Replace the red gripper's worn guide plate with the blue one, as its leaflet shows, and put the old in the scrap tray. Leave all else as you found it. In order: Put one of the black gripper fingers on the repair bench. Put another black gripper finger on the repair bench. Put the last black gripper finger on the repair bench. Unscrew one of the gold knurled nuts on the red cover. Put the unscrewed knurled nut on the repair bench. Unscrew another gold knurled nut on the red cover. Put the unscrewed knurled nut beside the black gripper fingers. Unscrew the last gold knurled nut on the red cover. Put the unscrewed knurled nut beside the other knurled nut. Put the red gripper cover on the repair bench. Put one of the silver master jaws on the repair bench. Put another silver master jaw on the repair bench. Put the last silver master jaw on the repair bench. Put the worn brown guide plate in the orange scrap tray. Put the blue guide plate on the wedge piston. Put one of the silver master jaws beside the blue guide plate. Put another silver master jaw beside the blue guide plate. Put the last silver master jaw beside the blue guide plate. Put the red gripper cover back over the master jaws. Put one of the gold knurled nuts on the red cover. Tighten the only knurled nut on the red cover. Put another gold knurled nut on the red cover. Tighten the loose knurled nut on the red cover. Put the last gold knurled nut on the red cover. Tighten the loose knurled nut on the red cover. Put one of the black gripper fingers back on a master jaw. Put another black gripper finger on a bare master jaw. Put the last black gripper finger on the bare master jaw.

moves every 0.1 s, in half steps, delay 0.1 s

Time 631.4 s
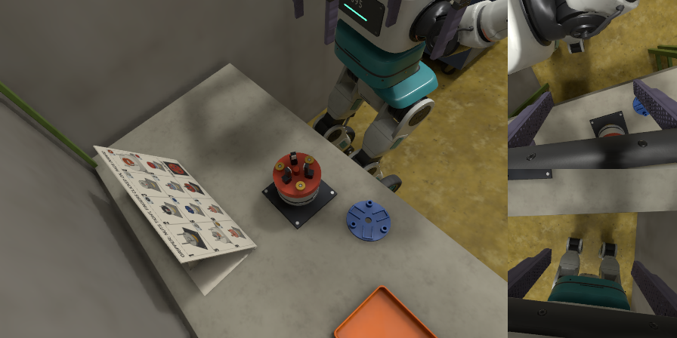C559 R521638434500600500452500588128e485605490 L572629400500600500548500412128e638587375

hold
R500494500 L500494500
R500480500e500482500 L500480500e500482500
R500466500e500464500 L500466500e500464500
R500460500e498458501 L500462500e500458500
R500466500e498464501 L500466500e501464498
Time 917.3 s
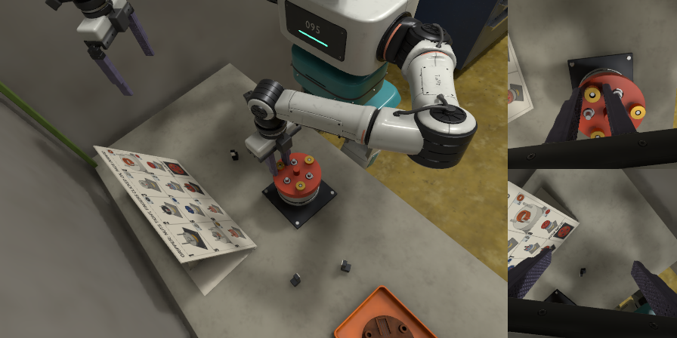C559 R409629401500600500523500597128e437590465 L491681354500600500568500573033e560611323

L498500501500394500500
L500500500500394500500
L500500500500392500500e502478508
L501500502500392500500
L500498500500392500500
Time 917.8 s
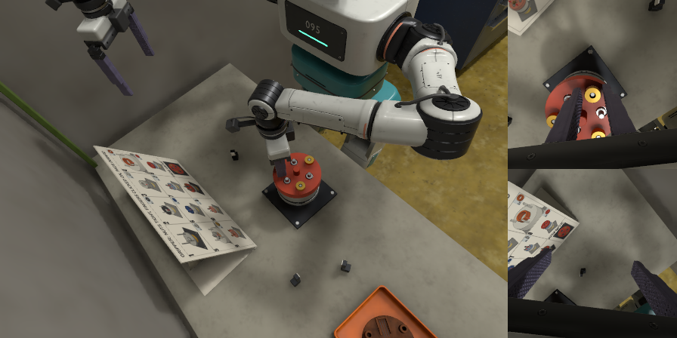C559 R409629401500600500523500597128e437590465 L491681354500600500482500598033e560606325

L500500500500392500500
L500500500500392500500e501478510
L500500500500392500500
L500498500500392500500
L500500500500392500500
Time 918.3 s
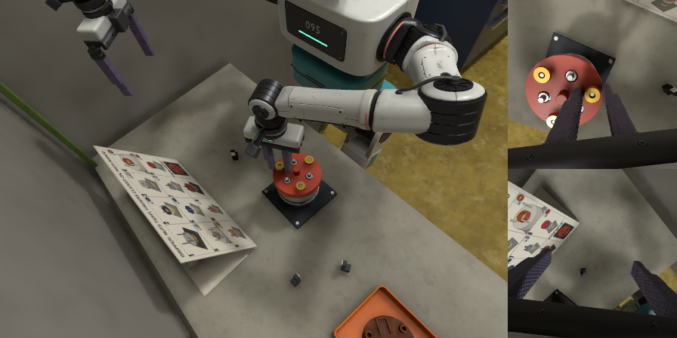C559 R409629401500600500523500597128e437591465 L491681355500600500403500524033e560601327

L500500500500392500500e497474513
L500500500500392500500
L500498500500400500500
L502500499500438500500
hold
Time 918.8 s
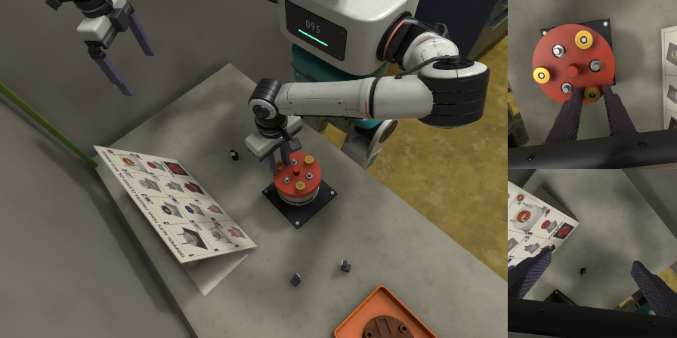C559 R409629401500600500523500597128e437590465 L491681355499600500423499436033e560594330

L500500500
L498500501500500500467
L500500500
hold
hold
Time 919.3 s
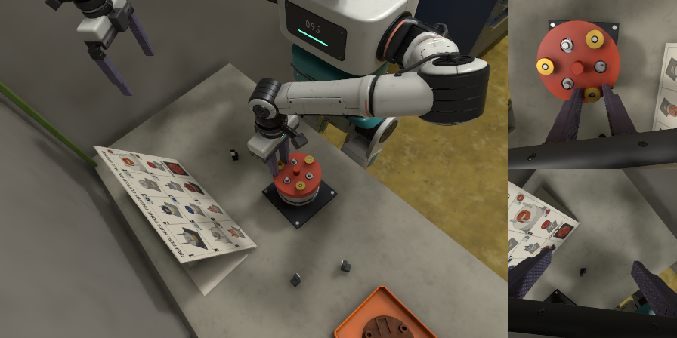C559 R409629401500600500523500597128e437590465 L491681355499600500436499423025e560594331

L500500500500508500500
L500500500500546500500
L500500500500588500500
L500500500500606500500
L500500500500608500500e500518492
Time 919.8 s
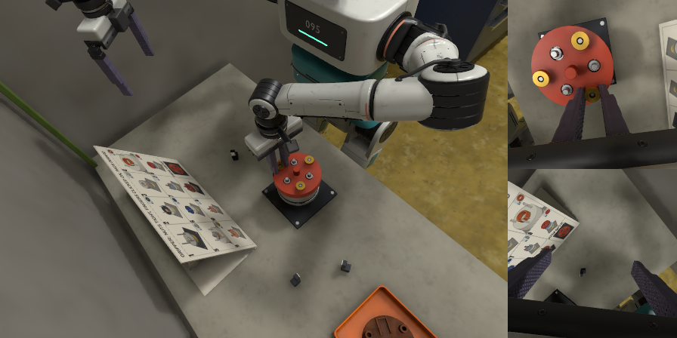C559 R409629401500600500523500597128e437590465 L491681355499600500419499442023e560597329

L500500500500608500500
L500500500500608500500
L500500500500608500500
L500500500500608500500
L500500500500608500500e498514494
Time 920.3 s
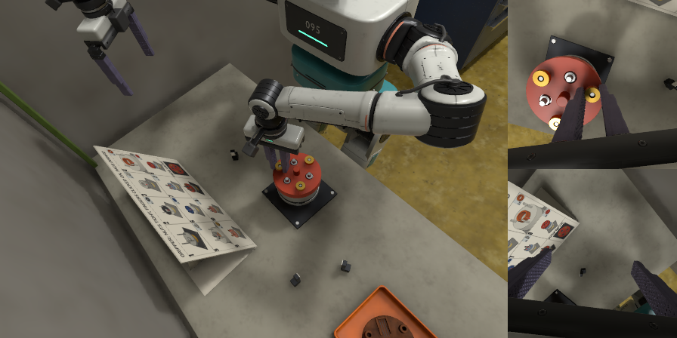C559 R409629401500600500523500597128e437590465 L491681355500600500413500550023e560603326

L500500500500608500500
L500500500500608500500
L500500500500608500500
L500500500500608500500e499512496
L500500500500608500500
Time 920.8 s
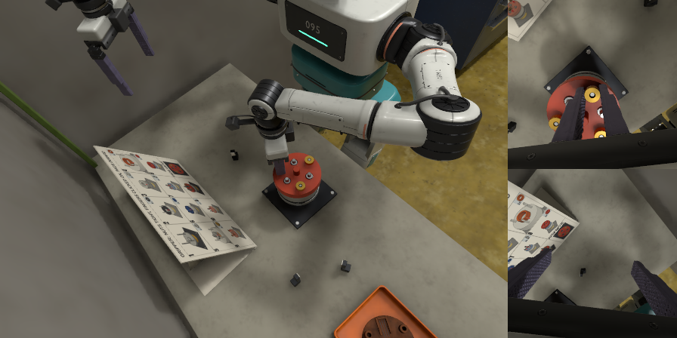C559 R409629401500600500523500597128e437590465 L491681355500600500499500600023e560608324

L500500500500608500500
L500500500500608500500
L500500500500608500500e499512496
L500500500500608500500
L500500500500608500500
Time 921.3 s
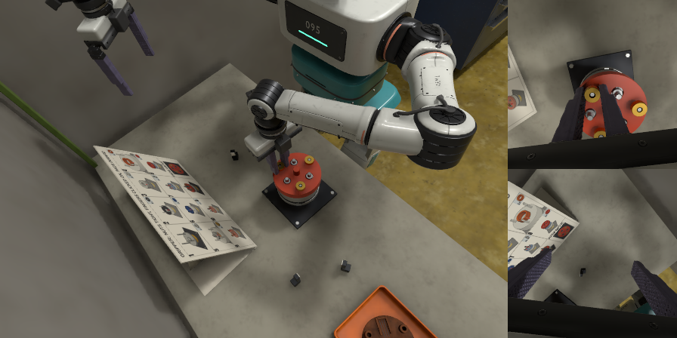C559 R409629401500600500523500597128e437590465 L491681355500600500586500551023e559612323

L500500500500608500500e501512496
L500500500500608500500
L500500500500608500500
L500500500500608500500e501510498
L500500500500608500500
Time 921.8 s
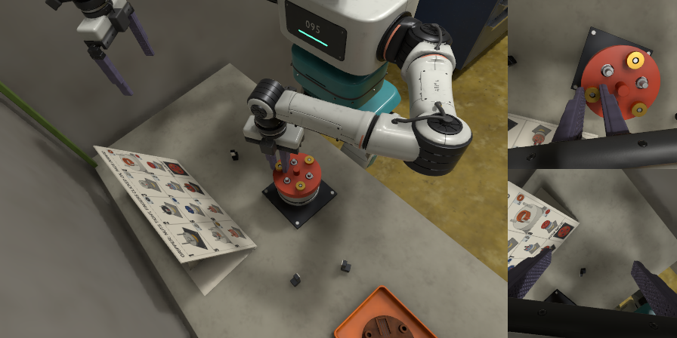C559 R409629401500600500523500597128e437590465 L491681355500600500588500452023e559616322

L500500500500608500500
L500500500500608500500e499508498
L500500500500608500500
L500500500500600500500
L500500500500562500500
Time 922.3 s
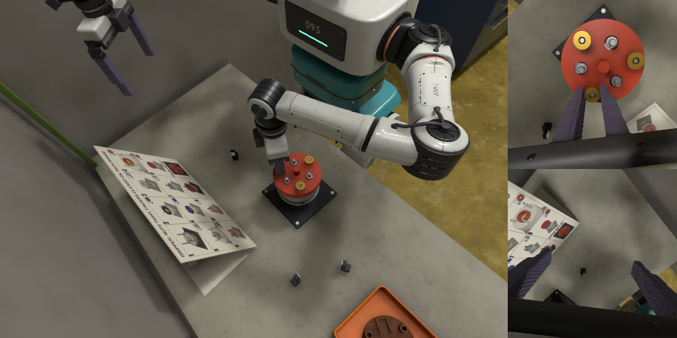C559 R409629401500600500523500597128e437590465 L491682355500600500503500400023e559619322

L500500500500522500500
hold
hold
L500500500500500500515
L500500500500500500510
hold
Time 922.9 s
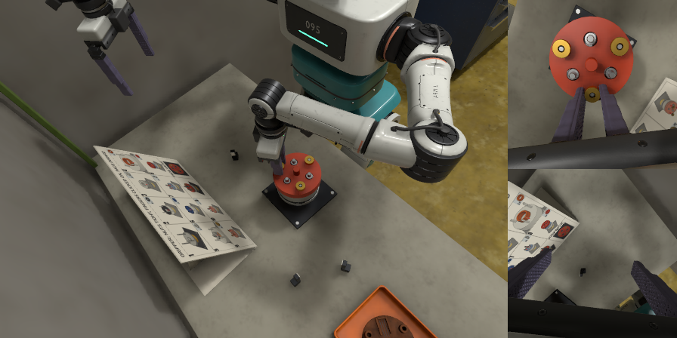C559 R409629401500600500523500597128e437590465 L491682355500600500475500403023e559620321

hold
hold
hold
L500500500500492500500
L500500500500454500500
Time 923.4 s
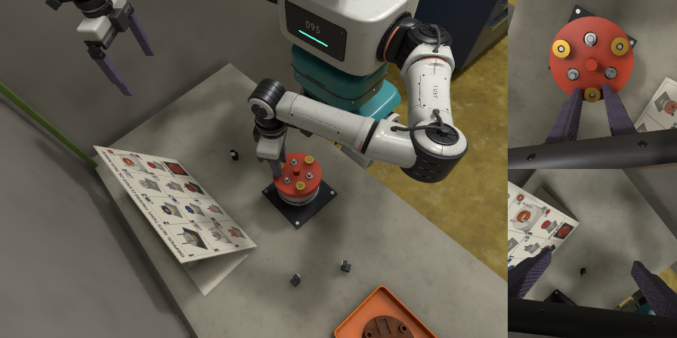C559 R409629401500600500523500597128e437590465 L491682355500600500475500403033e559620321

L500500500500412500500e502488501
L500500500502394499500
L500500500502392499500
L500500500500392500500e502488501
L500500500500392500500
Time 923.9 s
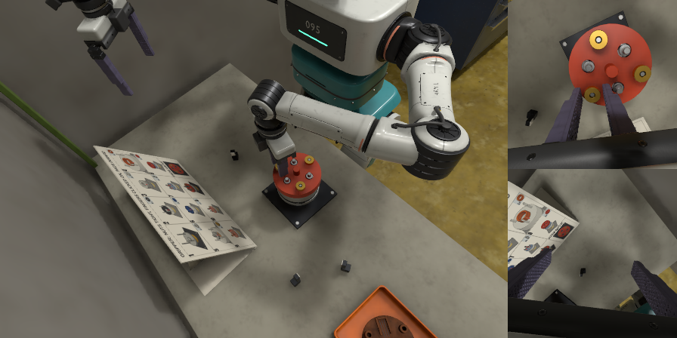C559 R409629401500600500523500597128e437590465 L491682354500600500550500413033e559618322

L501500502500392500500e503484503
L500500500500392500500
L500500500500392500500
L500500500500392500500
L500500500500392500500e503482503
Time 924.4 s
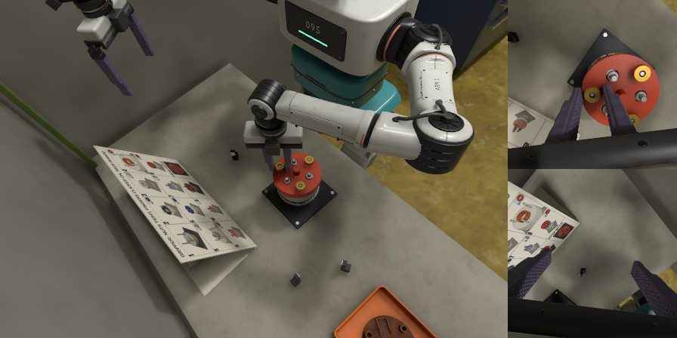C559 R408629401500600500523500597128e437591465 L491682355500600500600500499033e559614323

L500500500500392500500
L500500500500392500500
L500500500501392502500
L500500500500392500500e503482505
L500500500500392500500
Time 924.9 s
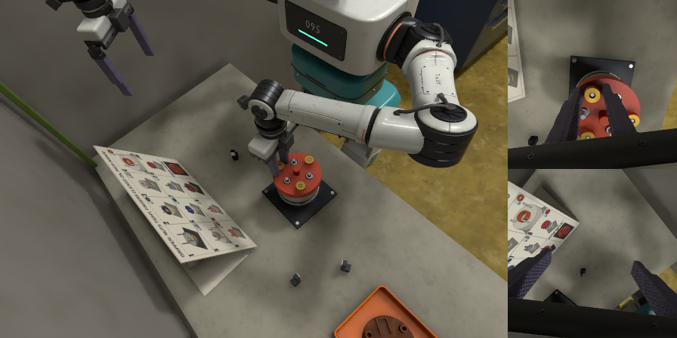C559 R409629401500600500523500597128e437590465 L491682355500600500551500586033e560611323

L498500501500392500500
L500500500500394500500
L500500500500392500500e502478508
L500498500500392500500
L500498500500392500500
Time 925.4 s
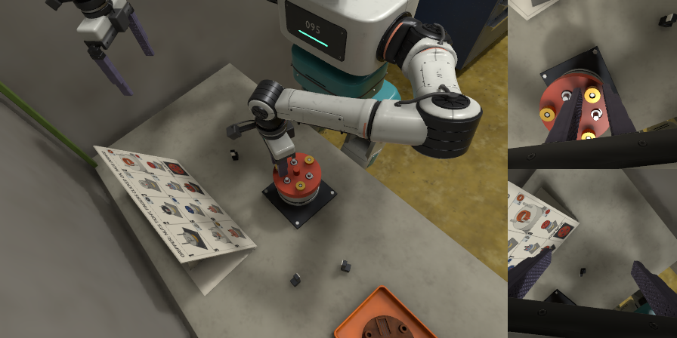C559 R409629401500600500523500597128e437590465 L491682354500600500452500588033e560605325

L500500500500392500500
L500500500500392500500e499478511
L500500500500392500500
L500500500500392500500
L502500499500392500500
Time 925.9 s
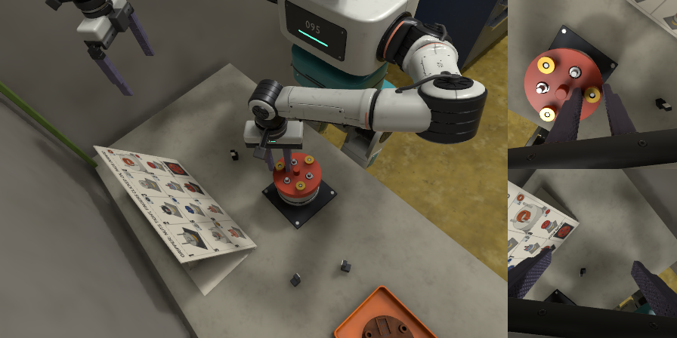C559 R409629401500600500523500597128e437590465 L491681354499600500400499503033e560600327

L500500500500392500500e498474515
L500500500499400498500
L500500500500438500500
L500500500500480500500
hold
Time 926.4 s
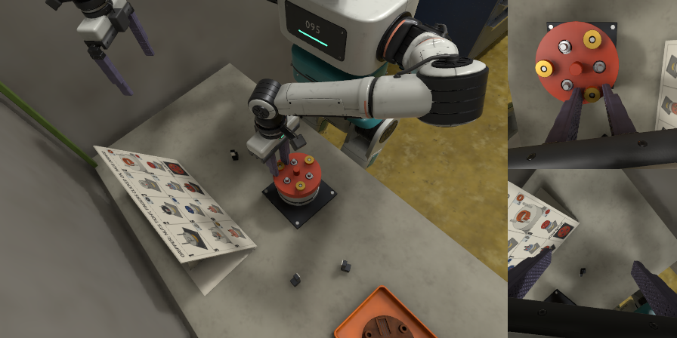C559 R408629402500600500523500597128e437590465 L491682355500600500435500424033e560595331

L500500500500500500467
hold
hold
hold
hold
hold
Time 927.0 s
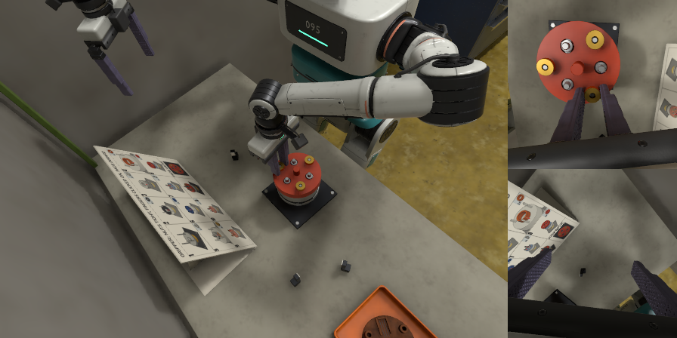C559 R409629401500600500523500597128e437590465 L491682355500600500436500423024e560595331

L500500500500508500500
L500500500500546500500
L500500500500588500500
L500500500500606500500
L500500500500608500500
